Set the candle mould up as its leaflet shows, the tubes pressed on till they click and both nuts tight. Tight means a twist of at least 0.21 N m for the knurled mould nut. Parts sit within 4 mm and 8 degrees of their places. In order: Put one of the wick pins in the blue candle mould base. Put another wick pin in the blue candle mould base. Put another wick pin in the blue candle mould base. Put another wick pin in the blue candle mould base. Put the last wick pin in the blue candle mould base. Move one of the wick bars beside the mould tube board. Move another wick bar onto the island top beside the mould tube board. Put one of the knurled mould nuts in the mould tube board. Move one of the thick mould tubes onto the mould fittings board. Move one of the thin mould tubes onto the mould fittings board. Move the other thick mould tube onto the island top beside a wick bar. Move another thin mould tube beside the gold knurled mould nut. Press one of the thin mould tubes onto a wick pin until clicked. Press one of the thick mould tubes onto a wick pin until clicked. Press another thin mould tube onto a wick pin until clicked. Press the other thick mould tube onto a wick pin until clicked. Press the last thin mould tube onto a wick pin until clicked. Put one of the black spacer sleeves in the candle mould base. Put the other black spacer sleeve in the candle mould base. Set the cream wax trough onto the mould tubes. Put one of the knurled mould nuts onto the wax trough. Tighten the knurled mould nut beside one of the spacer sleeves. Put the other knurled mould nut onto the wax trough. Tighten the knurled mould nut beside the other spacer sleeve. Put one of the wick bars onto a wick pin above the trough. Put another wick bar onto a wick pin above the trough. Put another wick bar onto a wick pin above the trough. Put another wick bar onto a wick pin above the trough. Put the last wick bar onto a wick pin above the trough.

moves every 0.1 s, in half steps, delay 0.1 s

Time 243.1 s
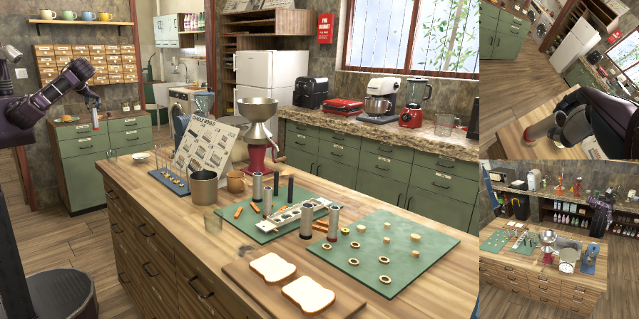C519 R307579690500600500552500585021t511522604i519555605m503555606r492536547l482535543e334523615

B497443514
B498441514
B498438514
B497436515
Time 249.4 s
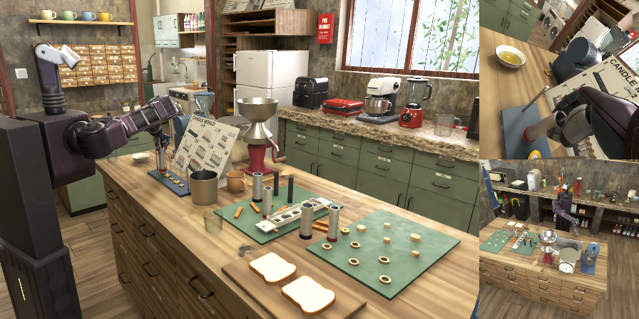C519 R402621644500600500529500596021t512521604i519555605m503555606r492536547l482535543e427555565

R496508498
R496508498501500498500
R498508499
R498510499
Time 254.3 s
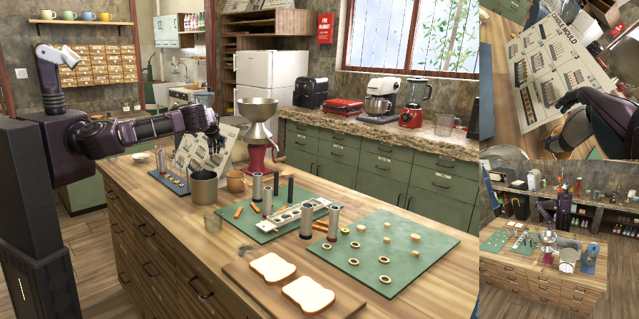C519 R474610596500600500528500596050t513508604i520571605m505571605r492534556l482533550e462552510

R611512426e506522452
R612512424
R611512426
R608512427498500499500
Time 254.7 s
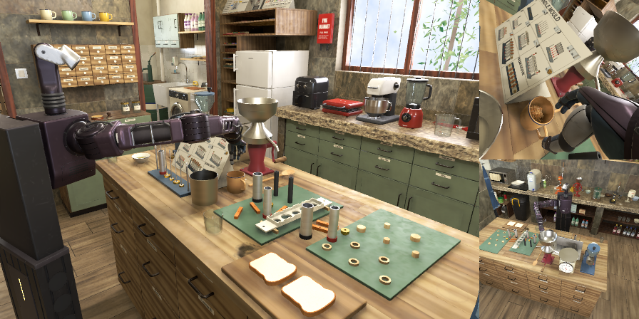C519 R496613581499600500528500596050t513508604i520571605m505571605r492534556l482533550e464557499

R599510432
R579508445
R556506461
R531502479
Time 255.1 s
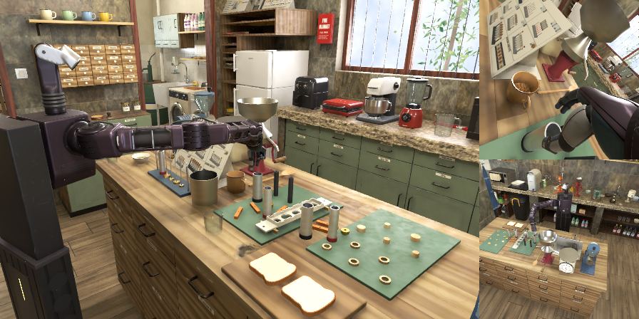C519 R514615569499600500528501596050t513508604i520571605m505571605r492534556l482533550e464563498

hold
R501498498
hold
hold
hold
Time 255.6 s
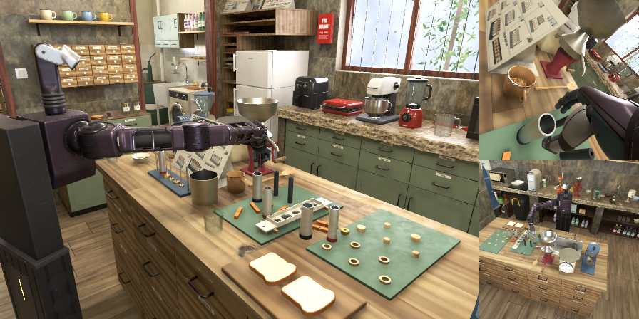C519 R517616567500600499528501596050t513508604i520571605m505571605r492534556l482533550e464564500

hold
R495520502
R494540504
R497552503
R497546501
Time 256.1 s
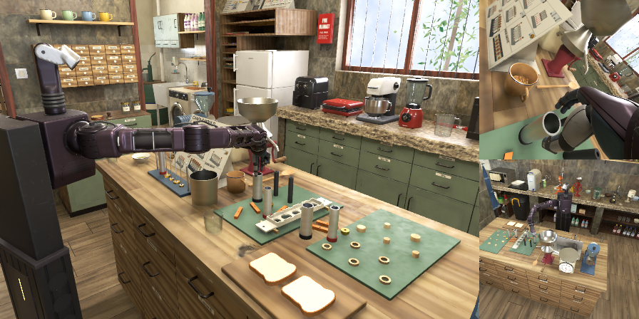C519 R517621567500600499528501596050t513508604i520571605m505571605r492534556l482533550e464566500

R497530501
R496512500503500499500e502500501
Re500496500
hold
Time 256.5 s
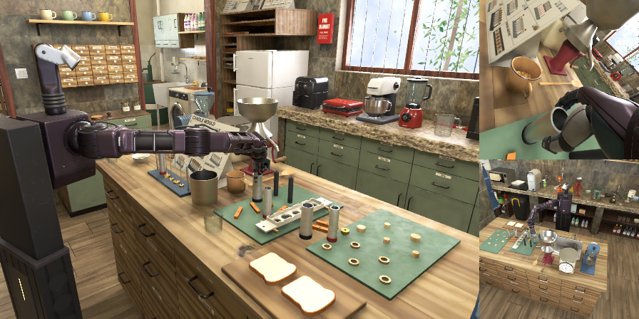C519 R517626568500600500528500596050t513508604i520571605m505571605r492534556l482533550e464569501

hold
hold
Rt500505500i500495500m500495500
hold
Rt500505500i500495500m500495500
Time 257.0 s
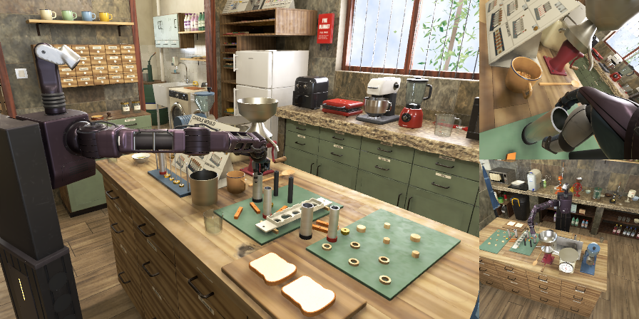C519 R517626568500600500528500596049t513508605i520570605m505570605r492534556l482533550e464568501

Rt500504500i500495500m500495500
Rt500504500i500495500m500495500
Rt500504500i500495500m500495500
Rt500499500i499500500m500495500
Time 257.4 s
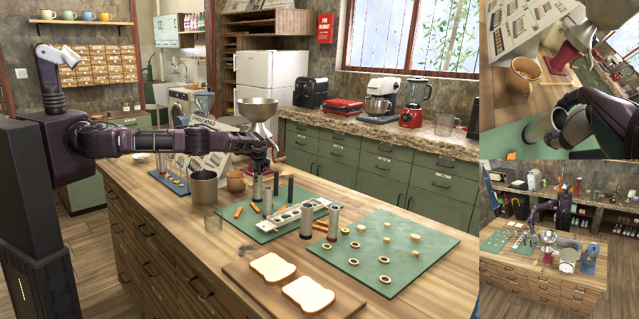C519 R517626568500600500528500596037t513514605i520563605m505563605r492534556l482533550e464568501

Rt500507499i499497499m500497499
Rt501522495i499490498m500492497r500500498l500500498
Rt503532490i499485496m500488495
Rm500487495r500500497l501500498
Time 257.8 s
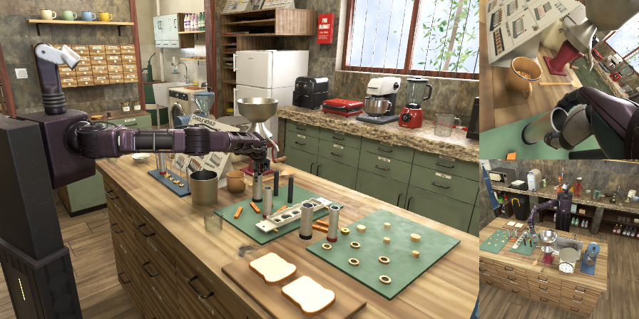C519 R517626568500600500528500596034t513515604i520562605m505561605r492534555l482533549e464568501

Rt503531490i498483496m500484495l501501498
Rm500484494r500500498
Rt503532489i497482496r500500498l500500498
Rt503533488i497483495m499484494r500500498l500500498
R496492498i497482495r500500498
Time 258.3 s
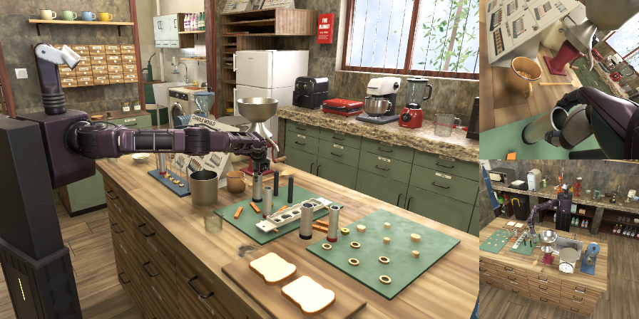C519 R517626568500600500528500596032t513516604i521561605m506561605r492534552l483534546e464568501

R496466498t504534487m499483494r500500498l500500498
R495432502t504535486m500483493r500500498
R485398509r500501498l500501498
R469382517
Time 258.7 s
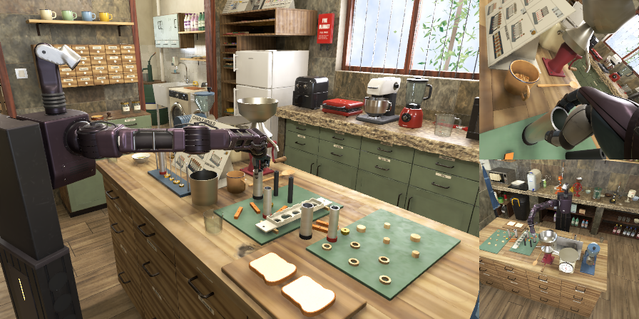C519 R517620568500600500528500596032t513517604i520561605m504561605r492534549l482533544e464566500

R440392533
R410414550e496452489
R391442564t503534487i498481494r500501499l500501500e493454497
R382458571
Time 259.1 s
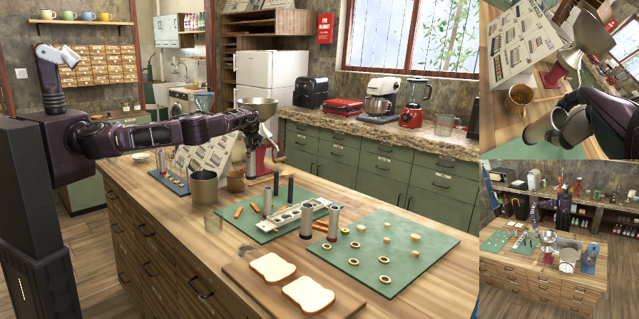C519 R507601574500600500528500596032t513517604i520561605m505561605r492535548l482535543e463557497

R379468572
R379470572
R379470572499500502500
R380470570e487460551
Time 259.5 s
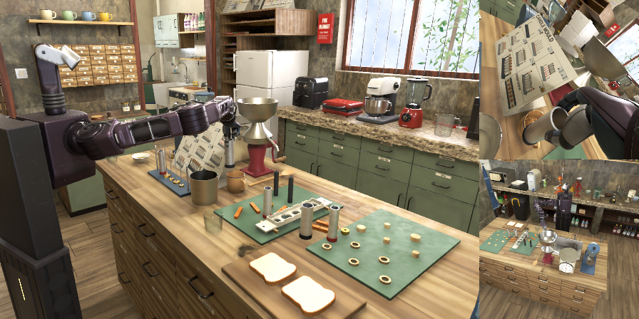C519 R485594588501600500528500596032t513517604i520561605m505561605r492535547l482535543e462550500

R379468572e481454559
R377468571500500500500
R377468571
R377470571
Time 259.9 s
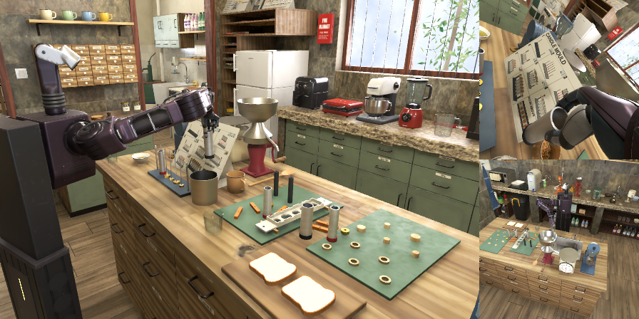C519 R462588602500600500528500596032t513517604i520561605m505561605r492535547l482535543e459541512

R379468572e456458581
R379468572e448458584
R380468570e440462583
R380470570e435470585
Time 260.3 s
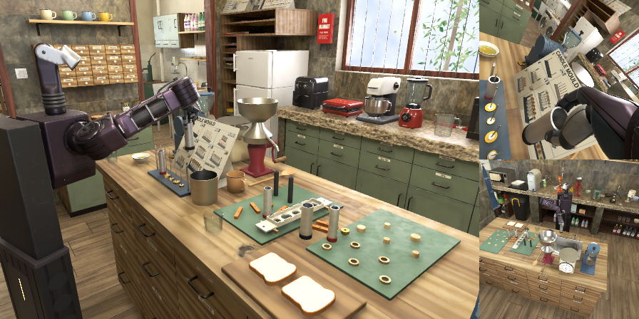C519 R439582616500600499528500596032t513517604i520561605m505561605r492535547l482535543e451534528

R380474570e428476584
R383486567e425486581
R408534551
R443586532
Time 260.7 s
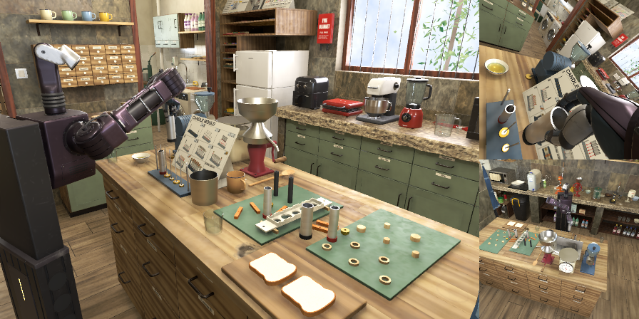C519 R417578630500600499528501596032t513517604i520561605m505561605r492535547l482535543e437529545

R475624513
R492634503
R499636497
R497626497e514576523
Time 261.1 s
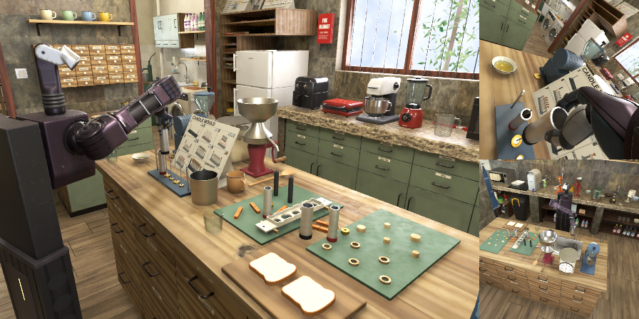C519 R409598634500600499528501596032t513517604i520561605m505561605r492535547l482535543e434538554

R495600498e509568519
R496572498e507556514
R498540499e509542504
R499516497e508528501
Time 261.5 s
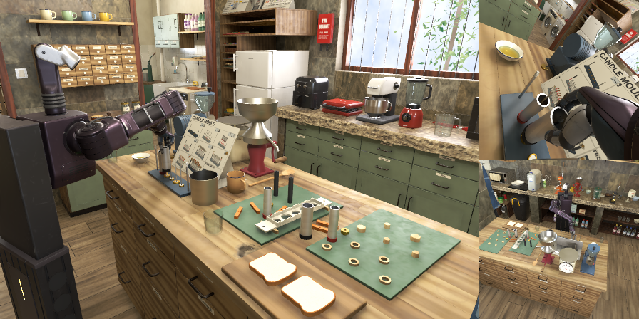C519 R409619634500600499528501596032t513517604i520561605m505561605r492535547l482535543e436551557

Re504514500
hold
hold
hold
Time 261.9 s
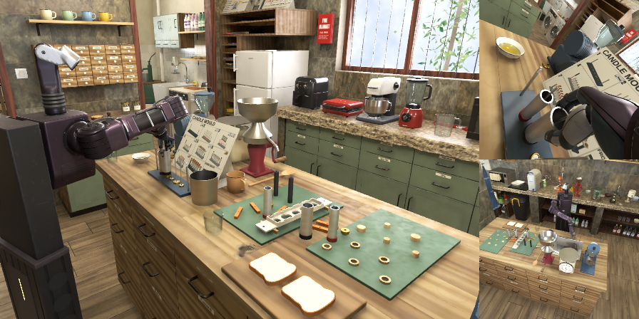C519 R409621634500600500528500596032t513517604i520561605m505561605r492535547l482535543e437554557

hold
R498500499
R499506497501500503500
R502510496
R502510496501500503500
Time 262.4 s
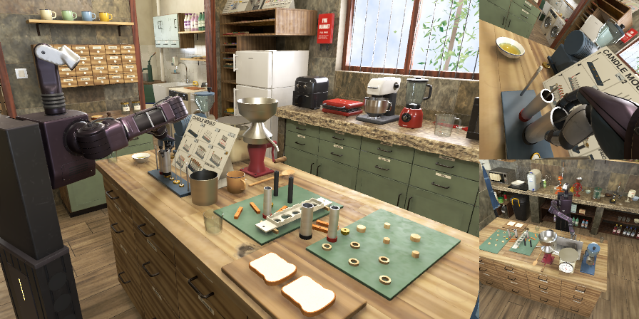C519 R410622634499600500528500596032t513517604i520561605m505561605r492535547l482535543e438555557

R499510497
R496510498
R496498498
hold
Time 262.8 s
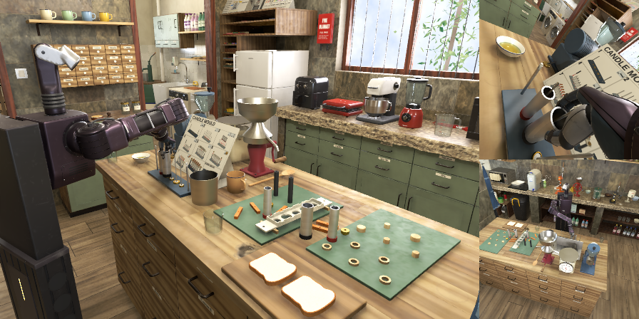C519 R410624633498600500528500596032t513516604i520561605m505560605r492535547l482535543e438556557

Rt502535487m500484494r499501500
hold
hold
hold
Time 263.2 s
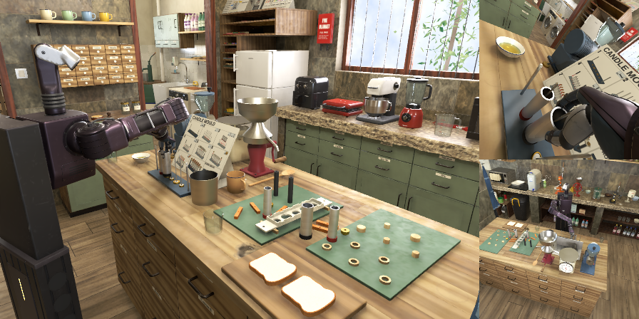C519 R410623633498600500528500596032t512517604i520561605m505561605r491536547l482535543e439556557

R496496500
R494494499501500503500
hold
R496496498
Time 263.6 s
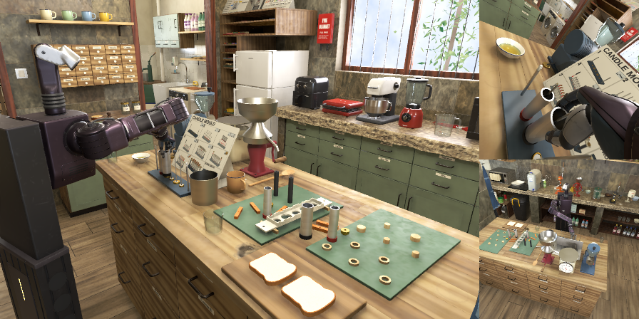C519 R410623634497600501528500596032t512516604i520561605m505561605r491536547l482535543e439556556

R496496498
hold
hold
hold
hold
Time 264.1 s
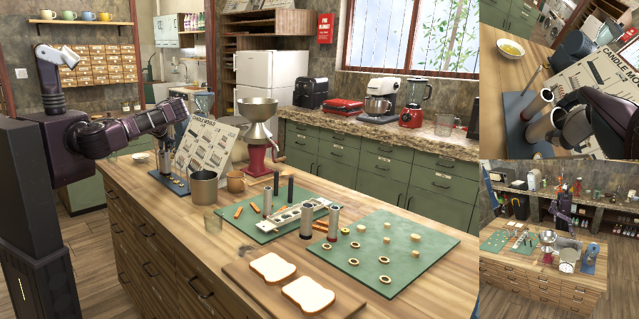C519 R410622633497600501528500596032t512516604i520561605m505561605r491536547l482535543e439556556

R498502499
R498506499499500497500
R498510499
R497510501
R497508501
